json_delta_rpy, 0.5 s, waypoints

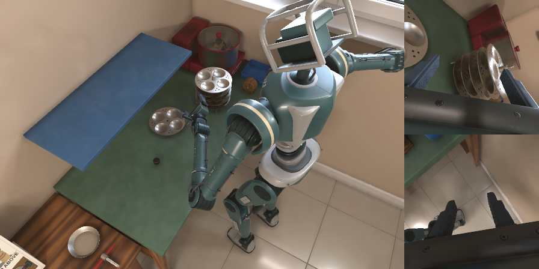R 228 -440 101, 36 -3 -93, -13 -99 -2, 51. L 449 99 167, 79 -54 -29, -20 -68 71, 101. Base. Camera -276 744 1242, 43 -41 -80, -70 -72 0

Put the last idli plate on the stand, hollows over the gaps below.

{"right": {"position": {"x": -1.7, "y": -1.9, "z": -1.6}, "rotation": {"roll": -0.4, "pitch": 0.3, "yaw": 0.0}}, "left": {"position": {"x": 9.6, "y": 126.0, "z": -63.2}, "rotation": {"roll": -33.9, "pitch": 16.5, "yaw": 8.1}, "grip": 1.00}, "base": {"forward": -0.1, "left": 0.1, "turn_left": 0.0}}
